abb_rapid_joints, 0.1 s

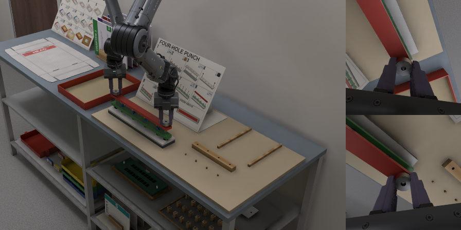R joints -57 18 -13 113 3 -54 150, 34 -239 128, 0 0 -100, 76 -64 0, 27. L joints 32 23 -122 105 -39 -64 -150, 30 91 129, 0 0 -100, -81 58 0, 27. Torso joints 735. Base. Camera -1023 -1422 1145, 58 62 -53, 74 -67 2
T_ROB_R: MoveAbsJ [-57.2,18.4,-13.4,112.6,3.0,-53.7,150.3], vmax, fine, tool0;
T_ROB_R: g_MoveTo 27.1;
T_ROB_L: MoveAbsJ [31.6,23.2,-122.1,105.3,-38.5,-64.5,-149.6], vmax, fine, tool0;
T_ROB_L: g_MoveTo 27.1;
Set_torso [734.8];
Set_base [0.0,0.0,0.0];

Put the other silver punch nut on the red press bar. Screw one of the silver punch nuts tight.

T_ROB_R: MoveAbsJ [-58.9,8.8,-7.0,112.6,2.5,-53.2,162.2], vmax, fine, tool0;
T_ROB_R: g_MoveTo 0.0;
T_ROB_L: MoveAbsJ [38.2,16.7,-130.8,105.1,-41.0,-61.2,-162.1], vmax, fine, tool0;
T_ROB_L: g_MoveTo 0.4;
